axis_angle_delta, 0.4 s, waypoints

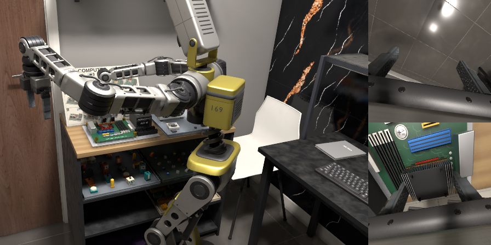R 556 -84 85, 0 0 -100, 63 77 0, 79. L 432 444 332, 0 0 -100, -92 38 0, 110. Base. Camera -401 1227 798, 34 -84 -41, -91 -40 7

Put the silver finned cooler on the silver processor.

right position: -0.1 0.0 -1.0; rotation: 0.24 -0.45 0.86 0.2; gripper: 6.9
left position: 0.0 0.0 0.0; rotation: -0.24 -0.26 -0.94 0.5
base: 0.0 0.0 0.0
